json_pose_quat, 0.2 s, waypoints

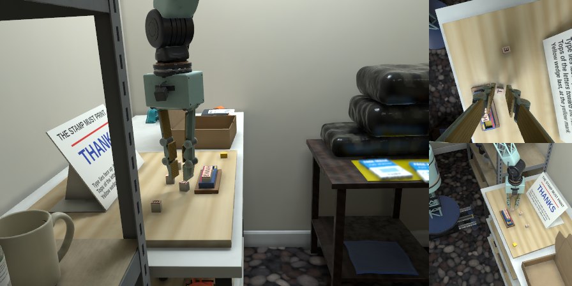R 577 -615 81, 0 0 -100, 94 -35 0, 30. Base. Camera 400 250 400, 10 -96 -28, -100 -9 -5
{"arm": {"position": [0.577, -0.615, 0.081], "rotation": [0.002, 0.821, 0.571, 0.000], "gripper": 0.030}, "base": [0.000, 0.000, 0.000]}

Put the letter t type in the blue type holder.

{"arm": {"position": [0.576, -0.616, 0.077], "rotation": [0.002, 0.821, 0.570, 0.000]}}
